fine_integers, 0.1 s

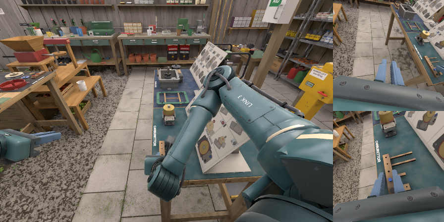R 384 -180 57, 70 -34 -63, -47 -88 -3, 21. L 531 127 192, 58 -58 -57, -71 -71 0, 12. Base. Camera 105 -41 512, 69 -39 -61, -49 -87 0
38391,-17995,5682,26000,-6683,12560,2066,53069,12744,19236,23189,-9576,12087,1217,0,0,0

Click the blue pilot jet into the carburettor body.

37789,-17551,5512,25839,-5966,12630,2066,53059,12707,19245,23188,-9581,12089,1217,5,12,-1
